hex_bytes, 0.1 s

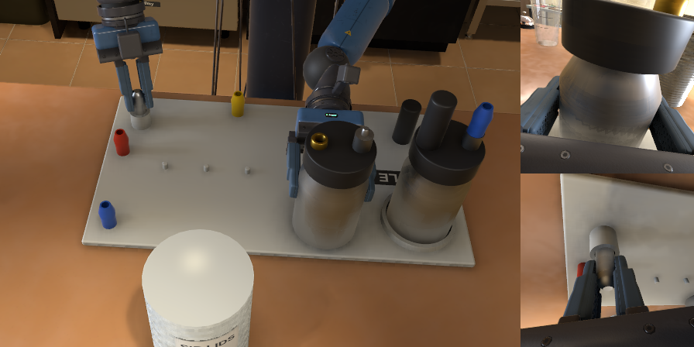R -159 671 711, 14 90 -41, 95 0 31, 19. L 129 640 521, -3 8 -100, -100 0 3, 91. Camera 736, 4 76 65, 100 -5 0

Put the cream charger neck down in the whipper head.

7B980A77E800800800DBA80080080080080080022A
